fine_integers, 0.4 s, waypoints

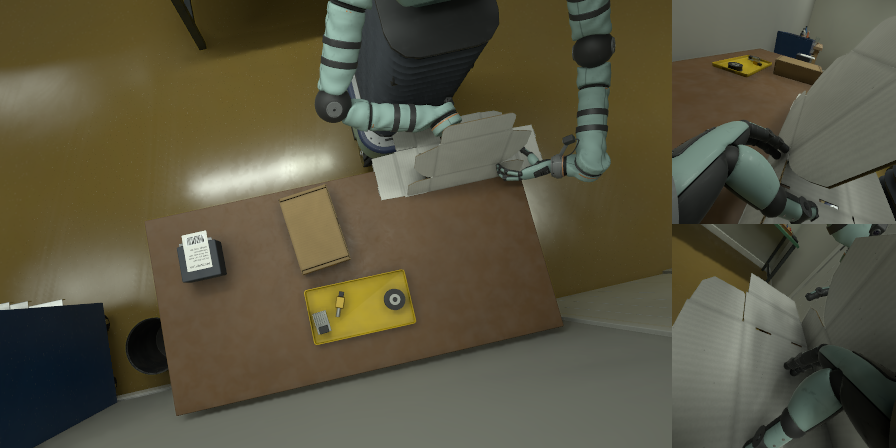R 406 8 735, -1 -2 -100, 61 79 -3, 81, tips 13 -10 103, 18 89 104, 4 90 105. L 471 122 785, -74 -37 -56, -54 82 17, 61, tips 13 -2 105, 18 -74 106, 3 -77 105. Base. Camera 706 -438 1975, -13 3 -99, 22 97 0
40618,780,73476,-10048,-29701,405,8060,1297,-1022,10332,1781,8921,10420,395,9047,10526,47065,12194,78533,7156,-20505,1440,6096,1282,-179,10459,1843,-7381,10588,349,-7689,10526,0,0,0

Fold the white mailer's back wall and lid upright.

40660,697,72864,-10051,-29579,783,8060,1301,-1043,10370,1784,8895,10429,200,9242,10540,48453,11508,78375,8154,-19519,2093,5223,1282,-679,10459,1823,-7106,10582,349,-7189,10526,6,-9,-1
